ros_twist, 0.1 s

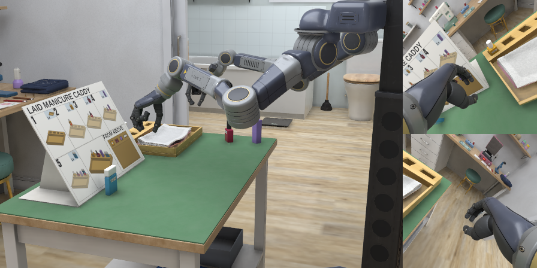R 736 -137 97, 9 6 -99, 97 22 10, 17, tips 15 31 124, 24 63 125, 6 63 125, -10 40 66, -21 39 60. L 583 374 122, 5 1 -100, -96 -28 -5, 33, tips 15 -24 124, 24 -71 125, 6 -71 125, -10 -40 66, -21 -39 59. Base. Camera -464 1648 556, 53 -81 -27, -84 -55 -1

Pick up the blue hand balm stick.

right_twist: {linear: {x: 0.000, y: 0.000, z: 0.000}, angular: {x: 0.00, y: 0.00, z: 0.00}}
right_gripper: {position: 0.017}
right_thumb: {thumb_x: 0.000, thumb_y: 0.000, thumb_z: 0.000}
right_index: {index_x: 0.000, index_y: 0.000, index_z: 0.000}
right_middle: {middle_x: 0.000, middle_y: 0.000, middle_z: 0.000}
right_ring: {ring_x: 0.000, ring_y: 0.000, ring_z: 0.000}
right_little: {little_x: 0.000, little_y: 0.000, little_z: 0.000}
left_twist: {linear: {x: -0.147, y: 0.184, z: -0.014}, angular: {x: -0.02, y: 0.00, z: -0.03}}
left_gripper: {position: 0.036}
left_thumb: {thumb_x: 0.000, thumb_y: 0.000, thumb_z: 0.000}
left_index: {index_x: 0.000, index_y: 0.000, index_z: 0.000}
left_middle: {middle_x: 0.000, middle_y: 0.000, middle_z: 0.000}
left_ring: {ring_x: 0.000, ring_y: 0.000, ring_z: 0.000}
left_little: {little_x: 0.000, little_y: 0.000, little_z: 0.000}
cmd_vel: {linear: {x: 0.000, y: 0.000}, angular: {z: 0.00}}
